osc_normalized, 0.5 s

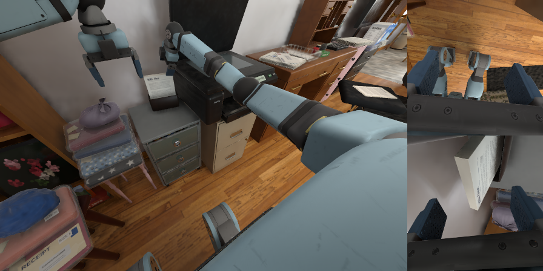R 885 -282 241, 48 20 -86, -88 12 -46, 93. L 598 -49 343, 0 0 -100, 0 -100 0, 94. Camera 135 -43 511, 58 -36 -73, -53 -85 0

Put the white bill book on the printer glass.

[0.127, 0.079, -0.159, 0.120, 0.095, -0.066, -0.98, 0.000, 0.002, 0.000, 0.000, 0.000, 0.000, -1.00]
